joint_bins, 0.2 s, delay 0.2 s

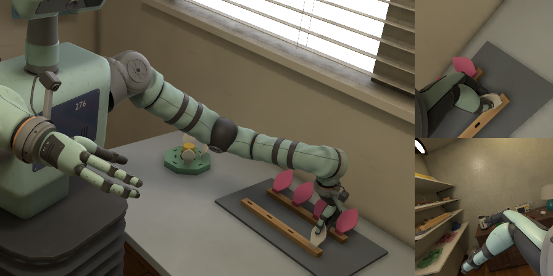R joints -2 107 37 136 70 -59 155, 442 -253 534, 67 64 -38, 73 -66 17, 81, tips 13 -10 103, 18 89 104, 3 90 105. L joints 39 42 -8 62 69 -113 105, 533 452 70, -14 -41 -90, -29 -85 43, 3, tips 12 -30 105, 18 -45 106, 3 -46 105. Torso joints 284. Base. Camera 852 -786 937, -43 78 -46, 85 52 9

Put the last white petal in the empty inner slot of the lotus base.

128 128 128 128 128 128 128 255 128 128 128 128 128 128 128 128 128 129 130 130 132 132 120 132 0 128 128 128 128 128 128 128 128 128 128 128 128 128
